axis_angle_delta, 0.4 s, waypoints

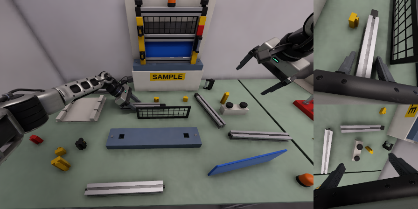R 488 -341 243, 40 0 -92, 79 50 35, 110. L 572 99 19, 0 -64 -77, -100 -1 0, 51. Base. Head 0 45. Camera 121 0 478, 71 0 -71, 0 -100 0

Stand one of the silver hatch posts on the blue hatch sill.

left position: 0.0 0.0 0.8; gripper: 0.0
base: 0.0 0.0 0.0
head: 0.1 -0.1
